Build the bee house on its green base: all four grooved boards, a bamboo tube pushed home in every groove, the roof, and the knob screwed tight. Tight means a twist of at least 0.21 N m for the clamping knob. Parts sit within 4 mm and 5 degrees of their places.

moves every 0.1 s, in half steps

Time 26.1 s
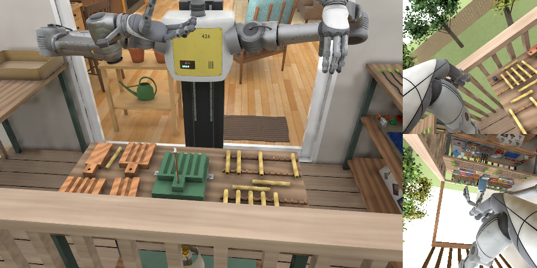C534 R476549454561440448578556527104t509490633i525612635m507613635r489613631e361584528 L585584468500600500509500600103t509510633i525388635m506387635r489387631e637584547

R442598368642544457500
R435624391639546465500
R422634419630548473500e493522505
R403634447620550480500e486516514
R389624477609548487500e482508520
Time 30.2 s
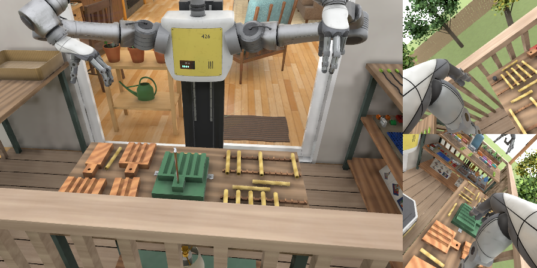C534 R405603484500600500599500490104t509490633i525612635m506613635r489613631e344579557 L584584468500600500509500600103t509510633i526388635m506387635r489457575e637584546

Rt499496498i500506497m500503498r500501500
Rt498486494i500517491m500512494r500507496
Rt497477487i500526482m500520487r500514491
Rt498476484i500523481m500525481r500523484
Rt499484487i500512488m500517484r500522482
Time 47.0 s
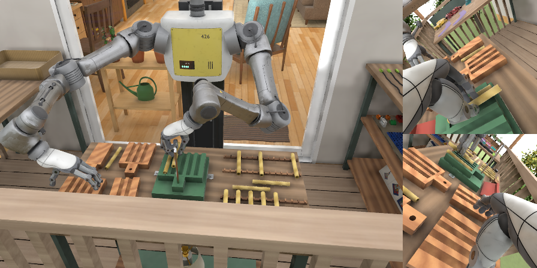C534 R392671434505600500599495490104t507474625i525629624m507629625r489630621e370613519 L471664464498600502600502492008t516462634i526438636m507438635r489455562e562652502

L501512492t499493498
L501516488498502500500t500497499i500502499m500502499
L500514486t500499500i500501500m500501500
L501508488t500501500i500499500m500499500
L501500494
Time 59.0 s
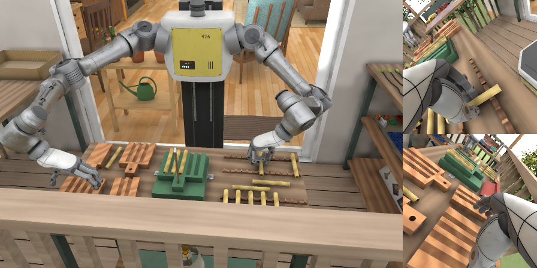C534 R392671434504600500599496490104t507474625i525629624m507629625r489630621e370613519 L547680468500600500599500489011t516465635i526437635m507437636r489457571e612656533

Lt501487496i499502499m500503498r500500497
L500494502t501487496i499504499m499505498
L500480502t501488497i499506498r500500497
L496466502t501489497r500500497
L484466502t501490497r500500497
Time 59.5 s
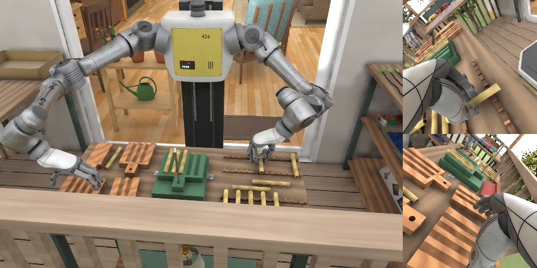C534 R392671434504600500599496490104t507474625i525629624m507629625r489630621e370613519 L547677468500600500599500489009t516462634i525437635m506437635r489456567e612655533

L464474500500500502500t501490497r500500497
L435476496t501489497r500499497
L413476494500498504500t501489497r500499497
L399474494t500489497r500499497
L397474494500500504500t500489497
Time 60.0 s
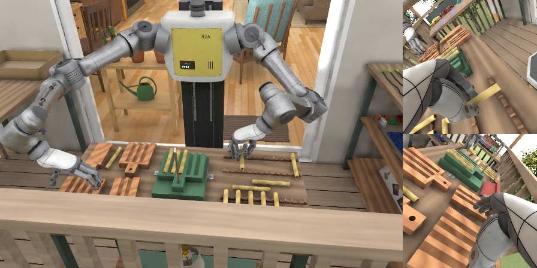C534 R392671434504600500599496490104t507474625i525629624m507629625r489630621e370613519 L527671466499600501599501490009t516462634i525437635m506437635r489455562e604655524

L397474494500500504500t500489497r500499498
L397474494502500504500t500489497e424508453
L397476494500500504500t500489496r500498499
L397476494500500504500t500489496
L397480494500498504500t500489496
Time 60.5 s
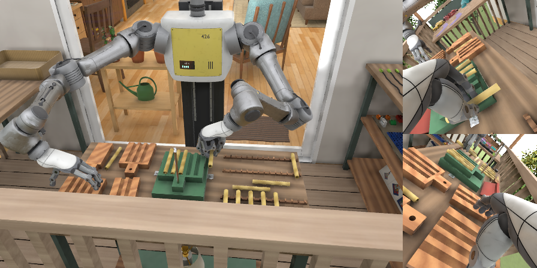C534 R392671434504600500599496490104t507474625i525629624m507629625r489630621e370613519 L500666464496600503599504490009t516462634i525437635m506437635r489453560e585655511

L401486494500498504500t500490497
L421494493t500490497
L443502491498500504500t500492497i499504498m500504498
L470512485t500497499i500501499m500501499
L492516483t500501500i500499500m500499500
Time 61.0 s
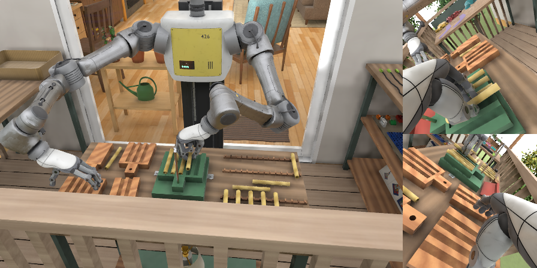C534 R392671434505600500599495490104t507474625i525629624m507629625r489630621e370613519 L483667461494600503599506490010t516463634i525436635m506436635r489453560e571654505

L501510488
L503502494i500499500m500499500
L502498500t500501500i500499500m500499500
Lt500503500i500497500m500497500
hold
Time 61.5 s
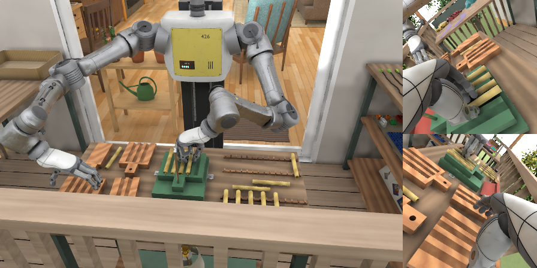C534 R392671434505600500599495490104t507474625i525629624m507629625r489630621e370613519 L483668459494600503599507491015t516466634i525434635m506434635r489453560e571654505

Lt500501500
hold
hold
L502498502i500498501
L504498502
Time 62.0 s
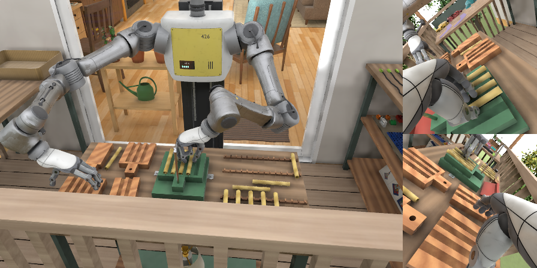C534 R392671434505600500599495490104t507474625i525629624m507629625r489630621e370613519 L483668459494600503599507491016t516466634i525433635m506433635r489453560e571654505

Lm500498501
Li500498500m500499500
hold
hold
hold
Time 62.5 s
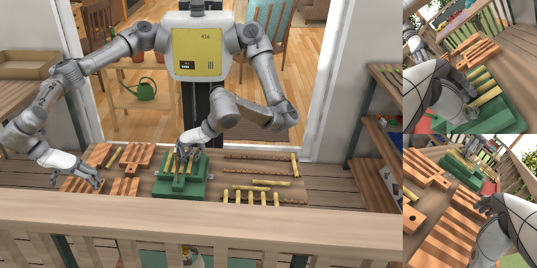C534 R392671434505600500599495490104t507474625i525629624m507629625r489630621e370613519 L484668459494600503599507491017t516466634i525432635m506432635r489453560e571654505

hold
hold
hold
Li501498501
Lm500500501
L500496504t500498500i501501500m500502500r500503511
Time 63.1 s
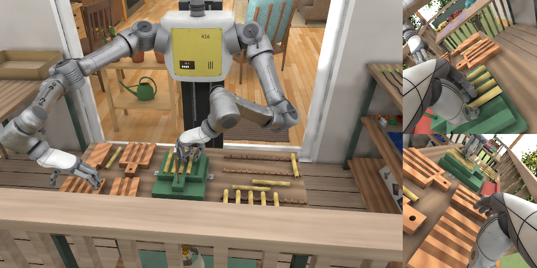C534 R392671434505600500599495490104t507474625i525629624m507629625r489630621e370613519 L484668459494600503599507491017t516466634i525432636m506432635r489453560e571654505

L501496512t501496500i500505500m500505500
L502496516500500498500t501496500i500506500m500506500
L501498512497502490500t500498500i500506500m500505500
L499502506494502487500t500501500i500506500m500505500
L498504502i500506500m500505500
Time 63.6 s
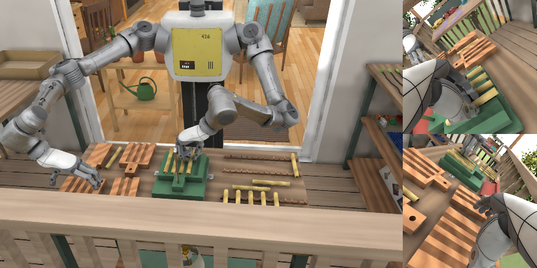C534 R392671434505600500599495490104t507474625i525629624m507629625r489630621e370613519 L484668461499600501599501490008t516463634i526439636m506439636r489456571e571653504

L500504502t500498499i500501499m500501499
Lt501491498i499502499m500501499r500500499
Lt501489497i499502498r500500497
L504502502t501490498m500501499
Lt501492498m500502499r500500497
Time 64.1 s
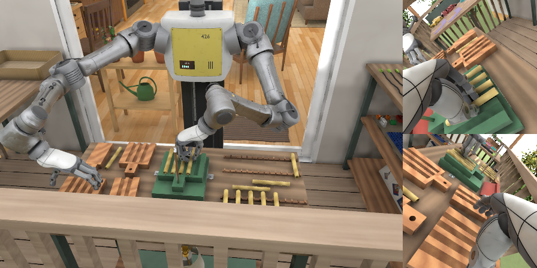C534 R392671434505600500599495490104t507474625i525629624m507629625r489630621e370613519 L483668461500600500599500490007t516463634i526439635m506440635r489456569e571653504

Lr500500497
hold
Lt501493498r500499497
hold
hold
L502484502
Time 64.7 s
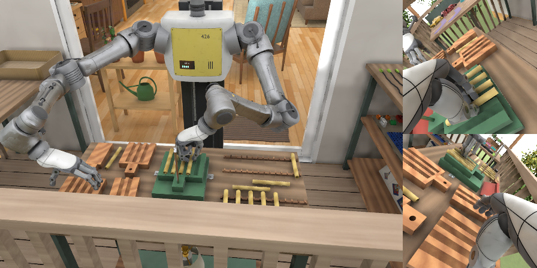C534 R392671434505600500599495490104t507474625i525629624m507629625r489630621e370613519 L483668461500600500599500490006t516462634i526439635m507440635r489455564e571653504

L502468504
L503466510t500495499i499503499m500503499
L504478514t500497499i500502500m500502499
L503498512t500497499m500502499r500500499e497512508
L503510508t499503502i501500501m500501501r500502507
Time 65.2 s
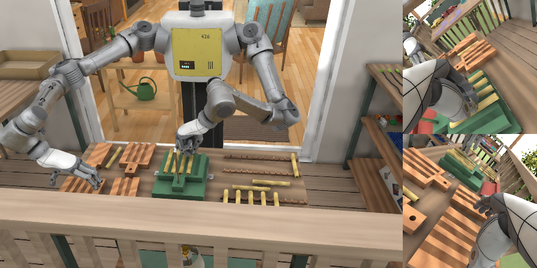C534 R392671434505600500599495490104t507474625i525629624m507629625r489630621e370613519 L484664463500600500599500490000t518455632i525443635m506443634r489455564e571652503

L500510504t499502502i500502501m500502502
Lt500501502r500501506
Lt500497500
Lt500499499i500502499m500501499
L502488502t500494498i499504498m500503498r500500499
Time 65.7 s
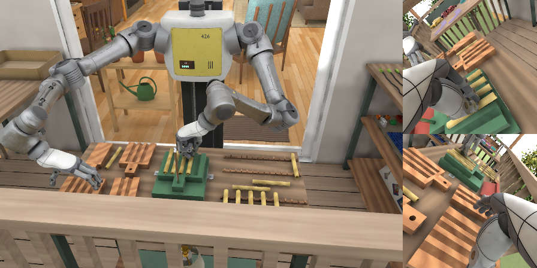C534 R392671434505600500599495490104t507474625i525629624m507629625r489630621e370613519 L484666463500600500599500490000t517457634i526445636m506445635r489457571e571653504

L502478502t501490497i499506498m500505498r500500497
L502486502t501490497m500505498r500500497
L502506504t500497500i499502500m500501500r500500497
L502514504t500498499i499502499r500500497
L502508502t500497499
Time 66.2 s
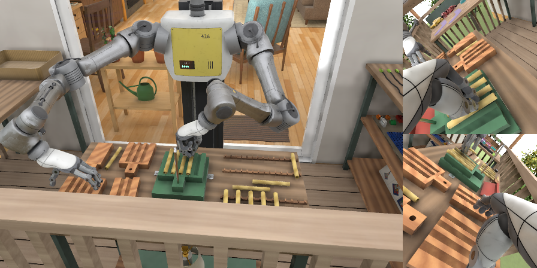C534 R392671434505600500599495490104t507474625i525629624m507629625r489630621e370613519 L484665463500600500599500490000t517456634i526445636m507447635r489457567e571653504

L502506502t500496499r500499498
L502514502t500496499
L502514502
Lt500494498i499504499m500501499
L504500500t501490496i498506498m500503498r500499499
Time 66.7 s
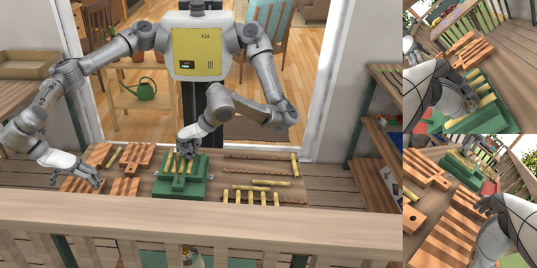C534 R392671434505600500599495490104t507474625i525629624m507629625r489630621e370613519 L483667463500600500599500489000t518456634i526445635m507447634r489456565e571654505

L504492500t501489496r500499498
L504488502t501490497r500499497
Lt501490497r500499497
Lt501490497
Lt501490497r500499498
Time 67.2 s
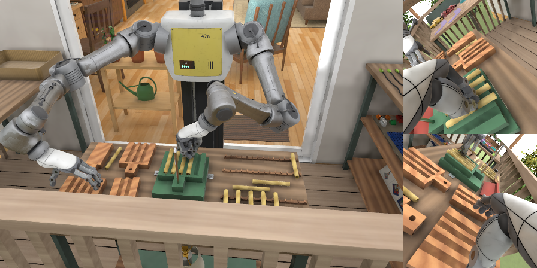C534 R392671434505600500599495490104t507474625i525629624m507629625r489630621e370613519 L484666463500600500599500490000t518454634i525445636m507447634r489454561e571653504

Lt501491497
L502488502t500494497i499503498m499501499r500500501
L502476502t500497499i500501499m499500500r500502505
L528478501t499503500i500496500m500494501r500502508
L563494503t499508501i501493500m500490501r500500507
